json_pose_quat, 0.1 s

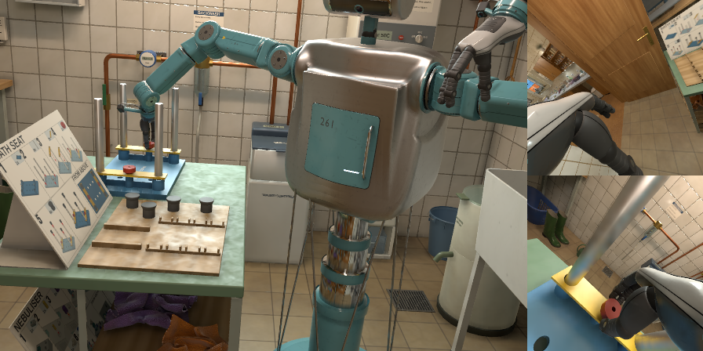R 123 -775 84, 0 0 -100, -76 -65 0, 36, tips 14 21 124, 22 72 126, 4 71 125. L 354 360 474, 1 0 -100, -97 26 -1, 96, tips 15 12 123, 21 -106 124, 4 -106 125. Base. Camera 1266 641 610, -75 -58 -33, -63 77 8
{"right": {"position": [0.123, -0.775, 0.084], "rotation": [0.001, 0.907, -0.420, -0.002], "gripper": 0.036, "thumb": [0.014, 0.021, 0.124], "index": [0.022, 0.072, 0.126], "middle": [0.004, 0.071, 0.125]}, "left": {"position": [0.354, 0.360, 0.474], "rotation": [0.002, -0.609, 0.793, -0.002], "gripper": 0.096, "thumb": [0.015, 0.012, 0.123], "index": [0.021, -0.106, 0.124], "middle": [0.004, -0.106, 0.125]}, "base": [0.000, 0.000, 0.000]}

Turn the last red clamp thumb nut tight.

{"right": {"position": [0.123, -0.774, 0.084], "rotation": [-0.008, 0.979, -0.196, -0.059], "gripper": 0.038, "index": [0.022, 0.073, 0.126], "middle": [0.004, 0.073, 0.125]}}
